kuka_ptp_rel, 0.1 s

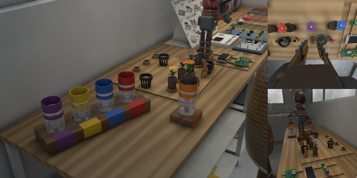R joints 8 14 37 101 0 28 -29, 516 -63 127, 0 0 -100, 36 -93 0, 36. Torso joints 295. Base. Camera -304 927 614, 72 -51 -47, -59 -81 -3

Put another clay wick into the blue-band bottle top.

PTP_REL {A1 -0.03, A2 0.76, A3 0.39, A4 -0.35, A5 0.01, A6 -0.79, A7 0.01}
